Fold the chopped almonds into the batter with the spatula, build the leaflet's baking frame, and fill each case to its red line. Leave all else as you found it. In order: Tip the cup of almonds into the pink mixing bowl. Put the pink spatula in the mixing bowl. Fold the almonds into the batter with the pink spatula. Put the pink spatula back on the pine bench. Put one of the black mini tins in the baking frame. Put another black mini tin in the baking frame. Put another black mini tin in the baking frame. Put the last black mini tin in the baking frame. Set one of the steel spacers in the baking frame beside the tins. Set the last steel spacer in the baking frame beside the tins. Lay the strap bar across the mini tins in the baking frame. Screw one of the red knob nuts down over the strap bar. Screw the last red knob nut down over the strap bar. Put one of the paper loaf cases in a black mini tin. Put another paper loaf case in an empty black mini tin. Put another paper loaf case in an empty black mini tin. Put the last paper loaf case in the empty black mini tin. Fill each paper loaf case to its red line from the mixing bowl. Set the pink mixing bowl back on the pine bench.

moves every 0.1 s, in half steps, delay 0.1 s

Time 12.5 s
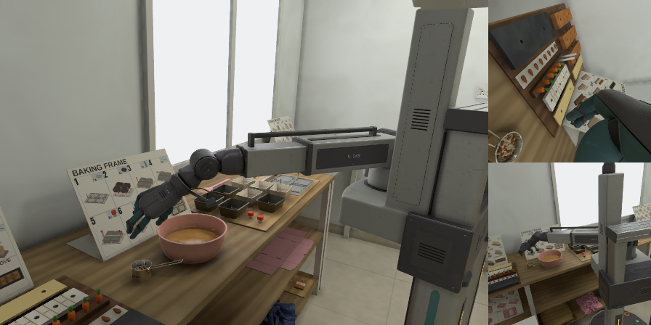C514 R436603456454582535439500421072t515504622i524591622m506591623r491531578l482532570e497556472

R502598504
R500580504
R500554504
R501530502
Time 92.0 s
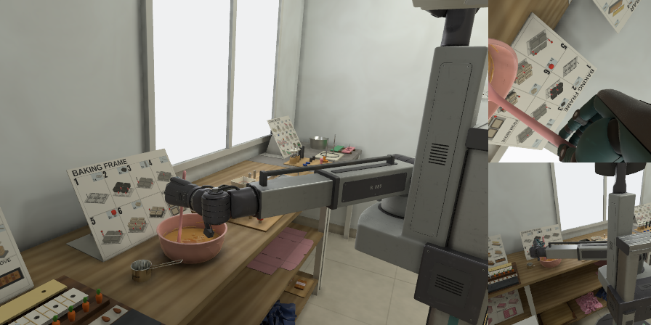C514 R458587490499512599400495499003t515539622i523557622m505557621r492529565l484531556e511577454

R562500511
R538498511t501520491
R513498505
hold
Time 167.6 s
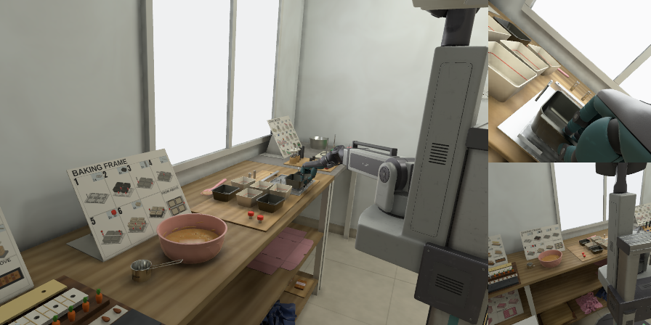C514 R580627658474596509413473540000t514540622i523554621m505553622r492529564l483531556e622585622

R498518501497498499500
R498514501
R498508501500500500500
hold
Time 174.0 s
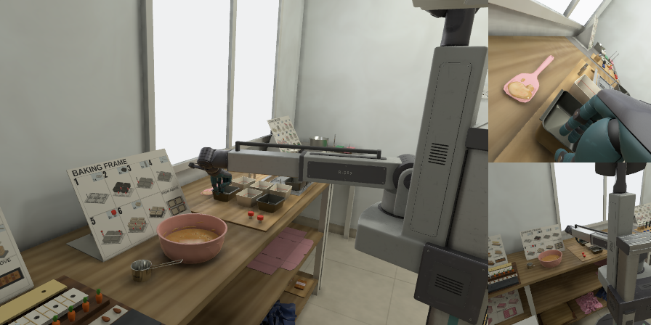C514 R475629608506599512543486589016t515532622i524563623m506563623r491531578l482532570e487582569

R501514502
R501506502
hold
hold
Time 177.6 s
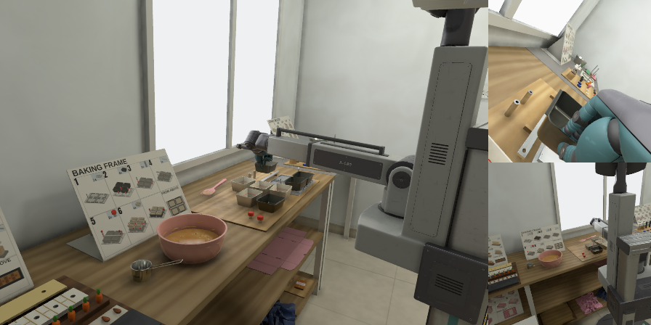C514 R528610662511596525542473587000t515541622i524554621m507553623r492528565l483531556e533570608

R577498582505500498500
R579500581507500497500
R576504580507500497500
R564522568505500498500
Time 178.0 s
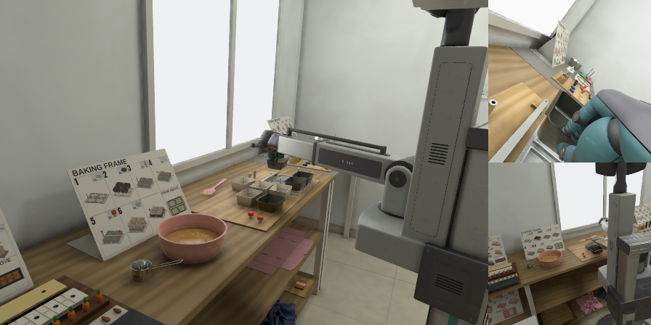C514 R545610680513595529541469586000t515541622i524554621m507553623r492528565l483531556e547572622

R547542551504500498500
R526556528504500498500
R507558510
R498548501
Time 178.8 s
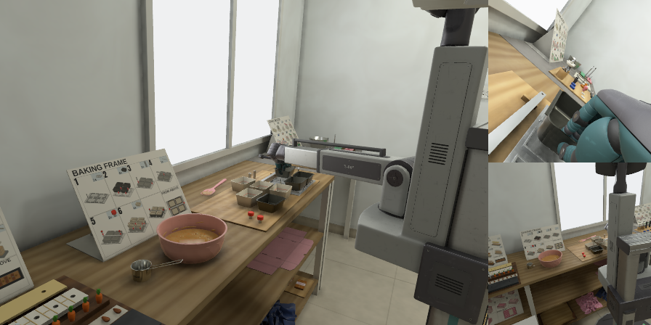C514 R555625691514594532541465585000t515541622i524554621m507553623r492528565l483531556e555586630

Rm498489494r500501498
hold
hold
R498500501
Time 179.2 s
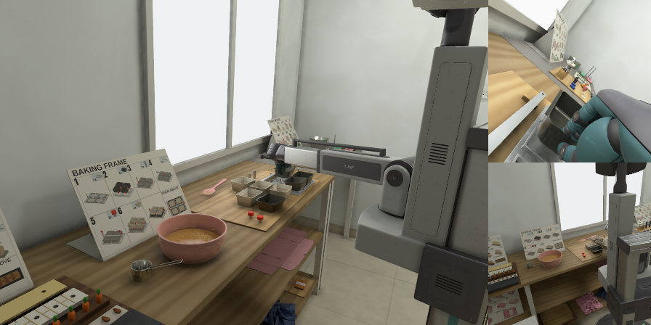C514 R555625691514594532541465585000t515541622i524554621m507553623r492528564l483531556e555586630

hold
hold
R500500500
hold
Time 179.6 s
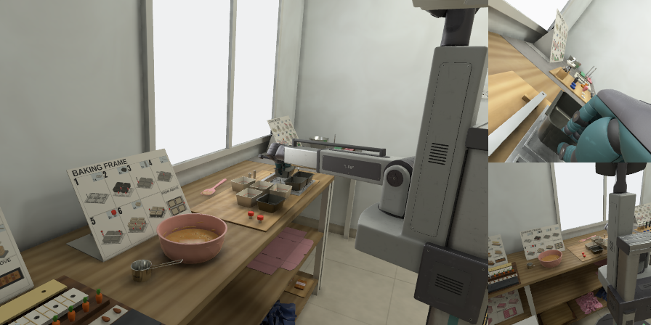C514 R555625691514594532541465585000t515541622i524554621m506553623r492529564l483531556e555586630

hold
R501506502496500500500
R501512502492500501500
R501516502
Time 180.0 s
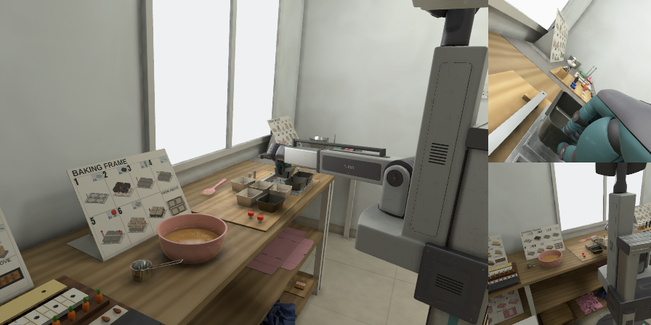C514 R555626691514594530541467585000t515541622i524554621m506553623r492529564l483531556e555586631

R501518502
R500516500
R500512500
hold
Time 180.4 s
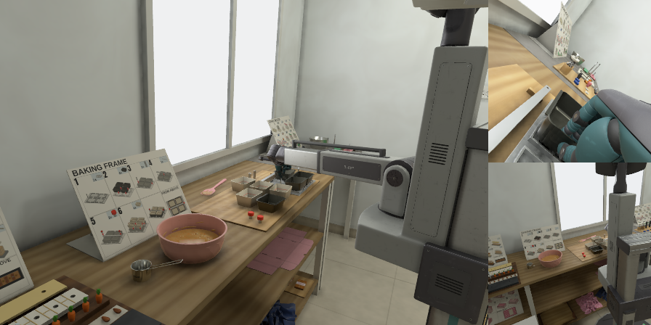C514 R555630691514595528541469586000t515541622i524554621m506553623r492529564l483531556e555589632

hold
hold
Rt501508497i499497499m499495498
Rt500499500i500499500m500501500r500500499
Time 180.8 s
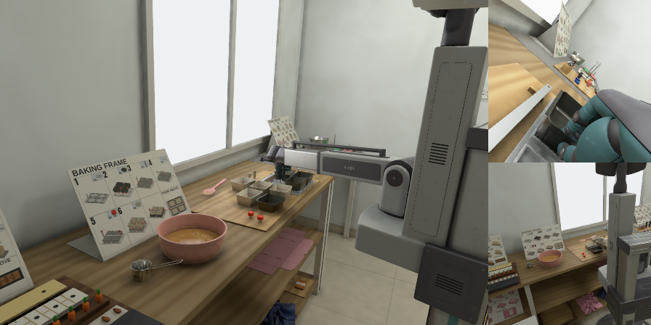C514 R555630691514595528541469586000t515541622i524554621m506553623r492529564l483531556e555589632

R498498501i500501500r500500499
R498494501r499500500
R500480500t500500499i500501501m500501500r499500500
R501464497498502501500t500499500r500501500
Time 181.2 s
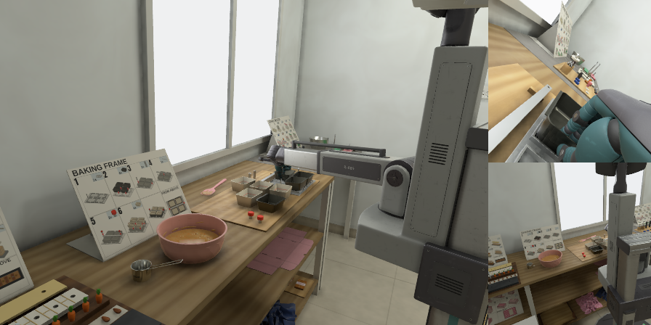C514 R555630691514595528541469586002t515538622i524556621m506555623r492528564l483531556e555588632

R504454489496502502500t500496499i500505501m500505499r500500501l500500501
R511454475493500503500t500492500i500507502m500508500r500501507l500500506
R524472447482500508500t500494500m500507500l500500509
R534494421473500512500t500497500m500504500l500501510
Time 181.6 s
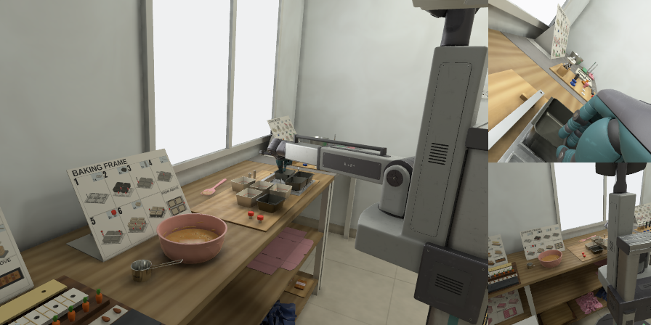C514 R557620686512596524542473587013t515533622i524561623m506561623r492529568l482531560e559577628

R538506410472500515500r500501503l500501505
R539508412472500515500r499501503l500501504
R530516431476500511500r499501503
R519526456483500506500r499501503
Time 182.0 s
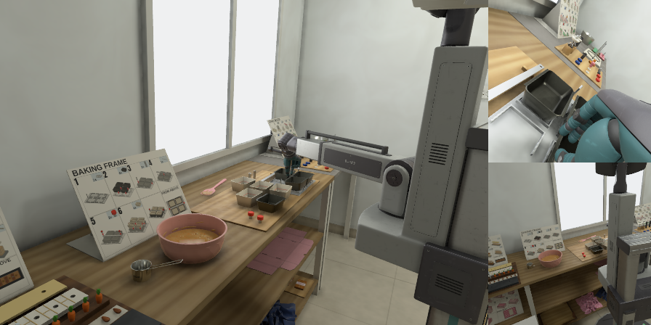C514 R563621669502600507543493590016t515532622i524563623m506563623r492530573l482532566e568573619

R510538478r500501503l500501502
R502544495
R496534502l500500502
R494518505
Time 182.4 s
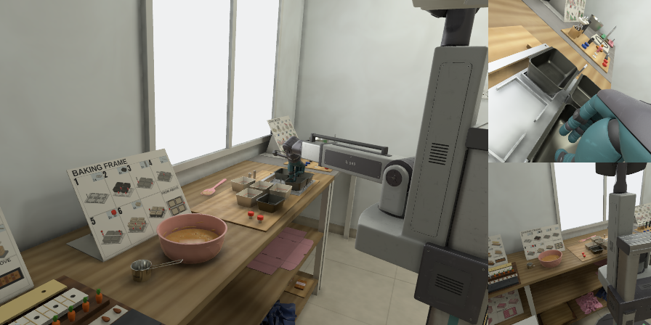C514 R566629663500600499544501590016t515532622i524563623m506563623r491531577l482533569e571579616

R490506507
R488502508l501500501
hold
hold
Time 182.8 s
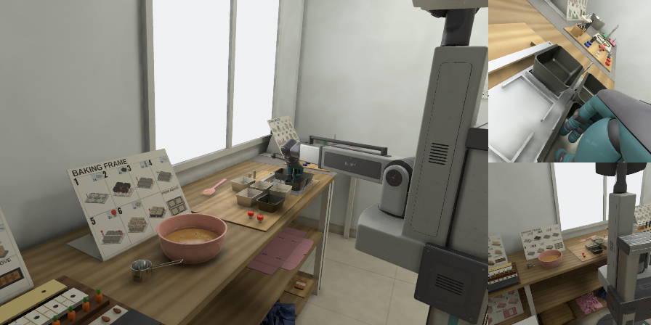C514 R564631664500600499544501590016t515532622i524563623m506563623r491532578l482532570e570579617

R502498499
R505494498
R507486497
R508476499
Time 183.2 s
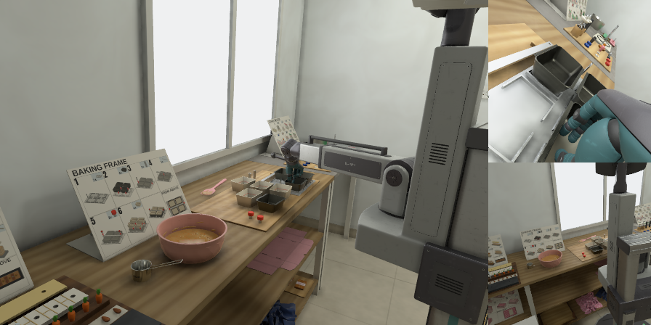C514 R565630663500600499544501590016t515532622i524563623m506563623r492532578l482532570e570579617

R504464500
R502460499
R500468500
R500480500
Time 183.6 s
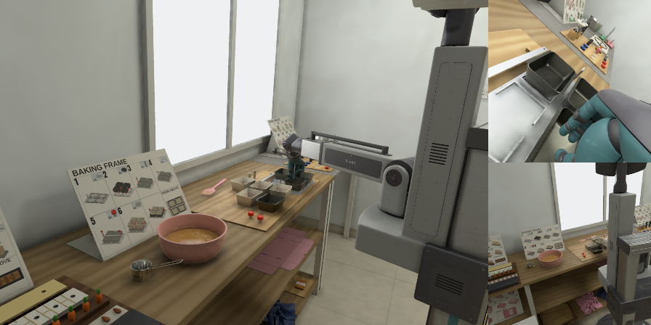C514 R566622663500600499544501590016t515532622i524563623m506563623r492532578l482532570e571572616

hold
hold
hold
hold
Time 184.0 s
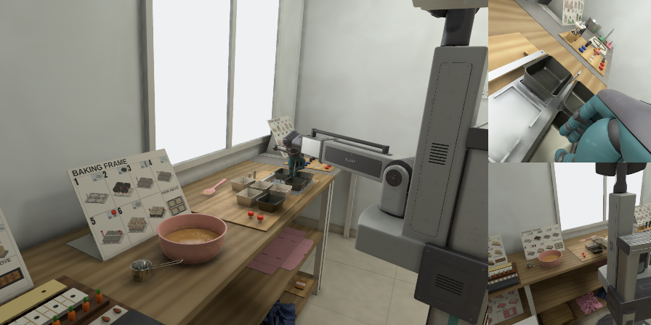C514 R566620663500600499544501590016t515532622i524563623m506563623r492532578l482532570e571571616

R492486486500502500500
R482472466
R468478440502502499500
R458494418504502498500
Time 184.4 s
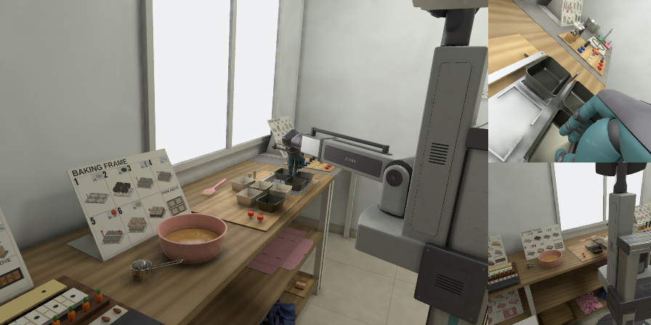C514 R563617658500600500545500590016t515532622i524563623m506563623r492532578l482532570e568568610

R451500408505502498500
R451500406504502498500
R451500406504504498500
R451502406503504497500
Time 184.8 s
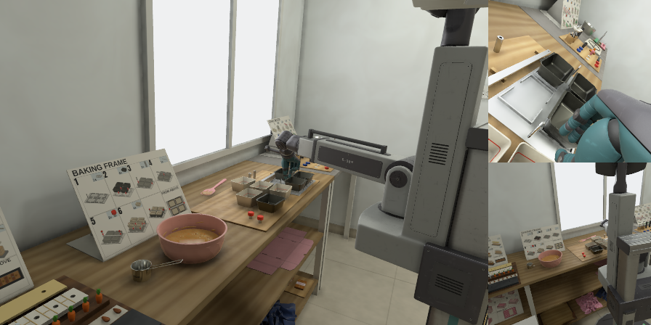C514 R554616640501600503546497589016t515532622i524563623m506563623r492532578l482532570e562569595

R449502407501502497500
R449500407502502499500
R451500406504504498500
R451502406
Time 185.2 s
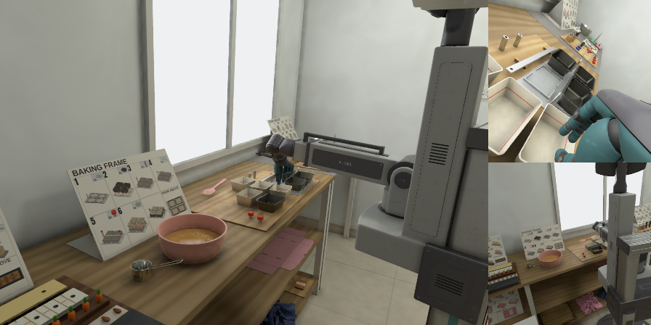C514 R543616618503600507548492587016t515532622i524563623m506563623r492532578l482532570e551570572

R449502407501502497500
R449502407503502497500
R449502407504504498500
R452506410502504499500
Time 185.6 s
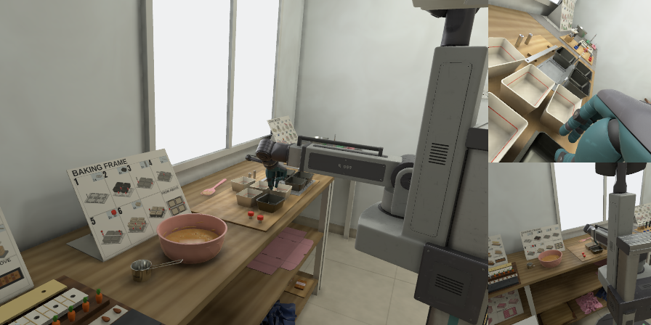C514 R534616600505599510549489586016t515532622i524563623m506563623r492532578l482532570e543570559

R461522430
R473538451499502498500
R485538476
R495528494
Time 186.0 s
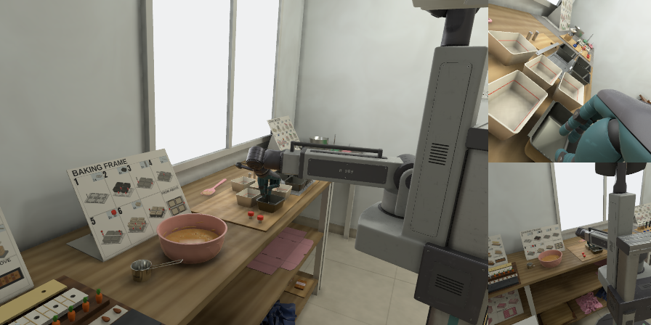C514 R525622583506599512551486585016t515532622i524563623m506563623r492532578l482532570e535576545

R501514502
hold
R499500503
hold
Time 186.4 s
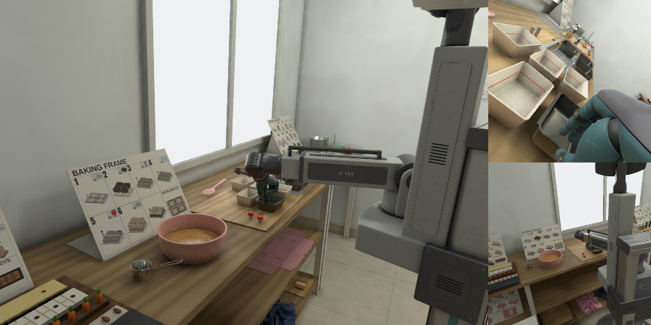C514 R525624583506599512551487585016t515532622i524563623m506563623r492532578l482532570e535577546

hold
hold
hold
R500500504
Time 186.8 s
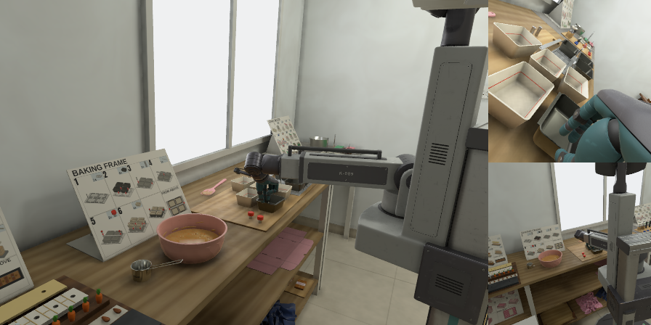C514 R525624583506599512551487585016t515532622i524563623m506563623r492532578l482532570e535577546

hold
R502500504
hold
hold
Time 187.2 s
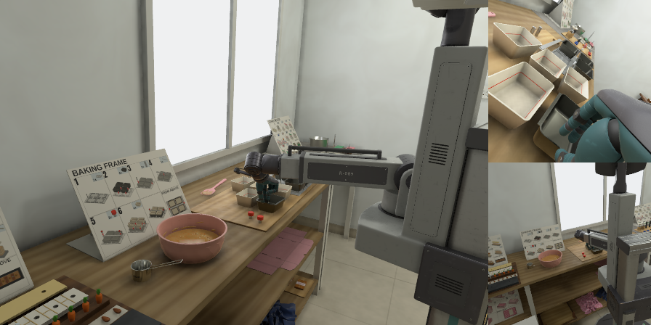C514 R525624583506599512551487585016t515532622i524563623m506563623r492532578l482532570e535577546

R503516501
R504532498501498497500
R502534499
R501528502
